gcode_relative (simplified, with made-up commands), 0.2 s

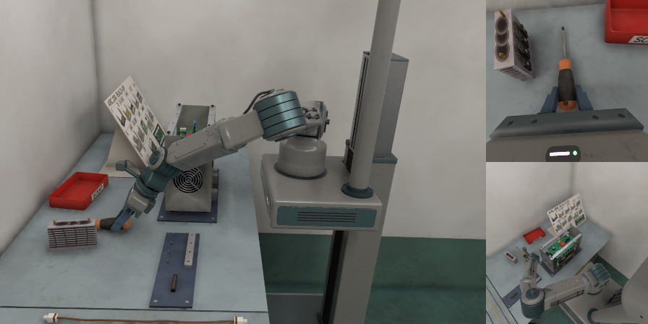R 582 196 18, 59 2 -81, 3 -100 0, 33. Base. Camera 320 1250 639, -6 -92 -38, -100 4 6

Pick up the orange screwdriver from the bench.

G91 G1 X0.0 Y0.0 Z0.0 A0.0 B0.0 C0.0 S30.6
